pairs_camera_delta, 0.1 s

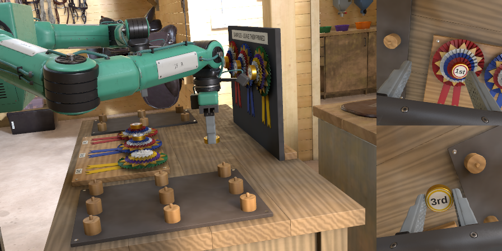R 60 28 1141, 9 97 24, -6 24 -97, 39. L -152 -117 1517, 8 97 24, 16 23 -96, 80. Base. Camera 1281, -8 -97 -24

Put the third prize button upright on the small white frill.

R: position x=-49 y=+2 z=+14 rotation rx=+0.3 ry=-3.1 rz=-0.2 grip=-10 | L: position x=+0 y=+0 z=+0 | base forward=+0 left=+0 turn_left=+0.0
